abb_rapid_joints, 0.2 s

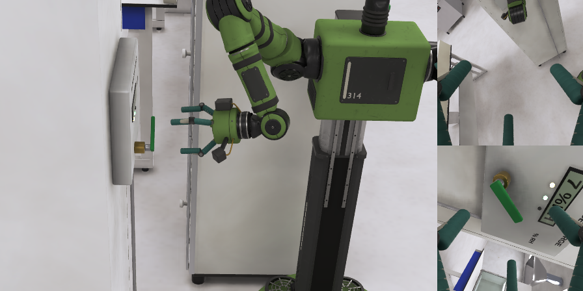R joints -33 145 6 130 -100 110 25, 316 -495 1181, -19 -97 -18, 71 -26 66, 102. L joints 87 41 -32 103 -61 87 -20, 404 68 1379, 6 -86 -51, -99 3 -17, 102. Torso joints 794. Camera 1785 -480 2052, -85 5 -53, 3 100 4
T_ROB_R: MoveAbsJ [-33.0,145.1,5.7,130.3,-100.1,109.9,24.6], vmax, fine, tool0;
T_ROB_R: g_MoveTo 102.0;
T_ROB_L: MoveAbsJ [86.9,40.6,-31.7,103.4,-60.7,86.8,-20.5], vmax, fine, tool0;
T_ROB_L: g_MoveTo 102.0;
Set_torso [794.3];

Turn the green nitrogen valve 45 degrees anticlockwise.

T_ROB_R: MoveAbsJ [-35.3,145.1,12.3,130.1,-96.4,114.4,25.8], vmax, fine, tool0;
T_ROB_L: MoveAbsJ [87.2,40.4,-31.7,103.3,-60.7,86.9,-20.3], vmax, fine, tool0;
Set_torso [793.3];
